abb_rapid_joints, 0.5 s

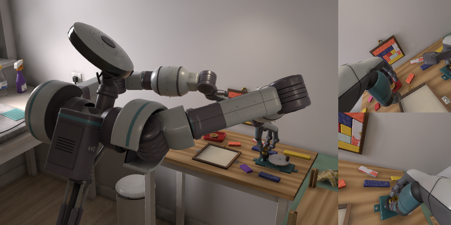R joints -33 128 39 103 58 -57 101, 795 -399 83, 1 1 -100, 81 -59 0, 13, tips 22 42 153, 34 73 154, 8 77 154. L joints 115 13 -84 91 49 -84 75, 799 -164 174, 0 0 -100, -100 4 0, 35, tips 22 -31 154, 33 -86 155, 9 -86 155. Torso joints 404. Base. Camera -929 -847 1015, 80 45 -40, 49 -87 1
T_ROB_R: MoveAbsJ [-32.7,128.5,39.0,102.7,57.9,-57.1,100.8], vmax, fine, tool0;
T_ROB_R: g_MoveTo 12.8;
T_ROB_R: Set_thumb [21.8,41.6,152.8];
T_ROB_R: Set_index [33.9,72.6,154.4];
T_ROB_R: Set_middle [8.2,77.2,153.9];
T_ROB_L: MoveAbsJ [114.6,12.9,-84.4,90.6,49.3,-84.5,75.3], vmax, fine, tool0;
T_ROB_L: g_MoveTo 35.0;
T_ROB_L: Set_thumb [21.6,-30.5,153.7];
T_ROB_L: Set_index [33.5,-85.8,154.6];
T_ROB_L: Set_middle [8.8,-86.1,154.5];
Set_torso [403.5];
Set_base [0.0,0.0,0.0];

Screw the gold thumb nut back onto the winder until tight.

T_ROB_R: MoveAbsJ [-33.2,130.0,39.4,102.2,59.3,-60.5,104.6], vmax, fine, tool0;
T_ROB_R: g_MoveTo 0.0;
T_ROB_R: Set_thumb [22.1,57.1,147.9];
T_ROB_R: Set_index [33.0,68.8,153.2];
T_ROB_R: Set_middle [8.0,66.1,149.7];
T_ROB_L: g_MoveTo 35.4;
T_ROB_L: Set_thumb [21.5,-30.6,153.7];
T_ROB_L: Set_index [33.5,-85.7,154.6];
T_ROB_L: Set_middle [8.8,-86.0,154.6];
